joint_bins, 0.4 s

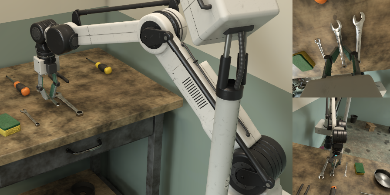R joints -14 48 107 0 90 15, 831 206 53, 0 0 -100, -2 -100 0, 14. Torso joints 248. Camera -639 920 873, 70 -56 -45, -61 -79 4

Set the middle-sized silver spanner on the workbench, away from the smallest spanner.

149 110 139 128 128 107 0 128
